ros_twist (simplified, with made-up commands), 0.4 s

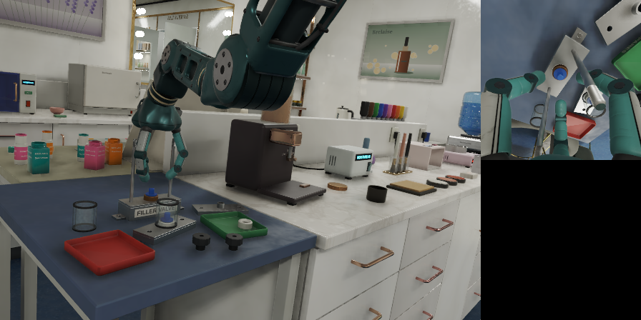R 486 -372 973, 0 0 -100, -87 49 0, 51, tips 0 -34 153, 29 17 152, -29 17 153. Camera 104 344 1160, 26 -95 -18, -95 -28 11

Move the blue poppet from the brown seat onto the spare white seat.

twist: {linear: {x: 0.002, y: 0.001, z: -0.025}, angular: {x: 0.00, y: 0.00, z: 0.00}}
gripper: {position: 0.040}
thumb: {thumb_x: 0.000, thumb_y: 0.015, thumb_z: 0.000}
index: {index_x: -0.009, index_y: -0.004, index_z: 0.000}
middle: {middle_x: 0.016, middle_y: -0.008, middle_z: 0.000}
